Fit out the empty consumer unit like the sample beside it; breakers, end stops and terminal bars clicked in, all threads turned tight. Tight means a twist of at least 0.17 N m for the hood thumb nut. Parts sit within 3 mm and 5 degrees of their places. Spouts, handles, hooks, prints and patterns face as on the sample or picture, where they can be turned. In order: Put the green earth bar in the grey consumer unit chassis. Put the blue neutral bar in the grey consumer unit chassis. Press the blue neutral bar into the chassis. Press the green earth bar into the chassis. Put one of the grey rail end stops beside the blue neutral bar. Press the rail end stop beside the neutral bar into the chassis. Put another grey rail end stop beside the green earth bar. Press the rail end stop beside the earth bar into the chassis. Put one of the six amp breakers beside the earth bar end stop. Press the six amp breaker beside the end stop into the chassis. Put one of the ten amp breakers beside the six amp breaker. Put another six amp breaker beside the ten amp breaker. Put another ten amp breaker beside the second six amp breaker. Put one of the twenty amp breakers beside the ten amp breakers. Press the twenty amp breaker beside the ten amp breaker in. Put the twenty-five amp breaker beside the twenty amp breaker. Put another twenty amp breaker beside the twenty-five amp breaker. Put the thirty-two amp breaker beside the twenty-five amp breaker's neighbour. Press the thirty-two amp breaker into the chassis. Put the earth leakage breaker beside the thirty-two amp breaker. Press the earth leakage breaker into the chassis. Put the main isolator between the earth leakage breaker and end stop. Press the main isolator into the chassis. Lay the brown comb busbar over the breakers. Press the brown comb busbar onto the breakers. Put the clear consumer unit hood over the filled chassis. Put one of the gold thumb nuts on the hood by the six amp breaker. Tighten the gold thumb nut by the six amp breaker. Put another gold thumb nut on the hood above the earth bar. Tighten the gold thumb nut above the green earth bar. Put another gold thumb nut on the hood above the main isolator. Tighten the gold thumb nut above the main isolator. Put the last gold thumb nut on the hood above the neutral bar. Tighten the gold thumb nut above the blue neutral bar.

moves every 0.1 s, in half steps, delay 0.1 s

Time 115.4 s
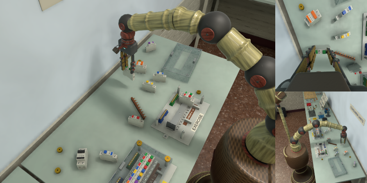C548 R491707486500600500574500433043e571606424

R594468443500492500500
R614490429499490498500
R616492428499492498500
R616498428499492498500
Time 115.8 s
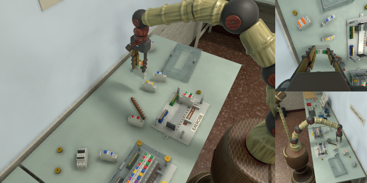C548 R509698475499600501577501436043e586589414

R617498430499492498500
R617498430498492497500
R617496430498492497500
R617498430499492498500
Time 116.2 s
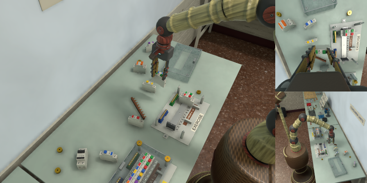C548 R533698460499600501581501441043e604577401

R613500432499492498500
R600504442499492498500
R581514456498494497500
R552536474
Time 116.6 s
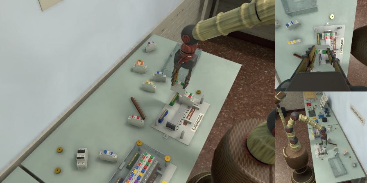C548 R557699446498600501584502446043e621570388

R531554489
R516562500
R509556504
R506540503
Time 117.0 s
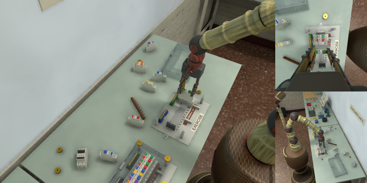C548 R565710442500600499585500447043e621571389

R504520500
R503506498
hold
hold
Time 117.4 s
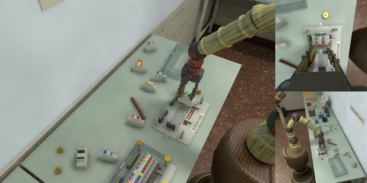C548 R565716443500600500585500447043e618573391

Re491492505
hold
hold
R504506507
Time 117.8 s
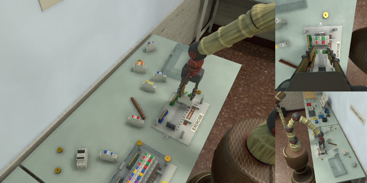C548 R565716443500600500585500447043e618573392

R504516511
R504520511
R503520505
R504518500
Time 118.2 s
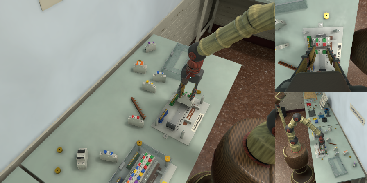C548 R566719445500600499585500447043e616574394

R506516499
R506514499
R503516498
R502520499
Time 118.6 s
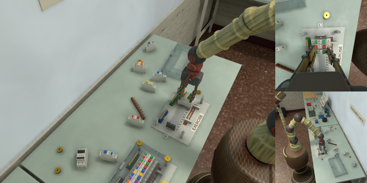C548 R566724445500600500585500447043e614575397

R502526499
R502538499
R502546499
R502548499500500500500
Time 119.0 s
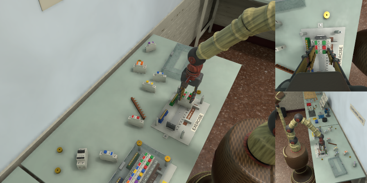C548 R567725445500600500585500447043e613576398

R502544499
R502528499
R502510499
R502500499
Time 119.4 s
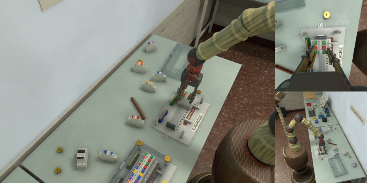C548 R567725445500600500585500447043e612576398

R502494499
R502490499
hold
hold
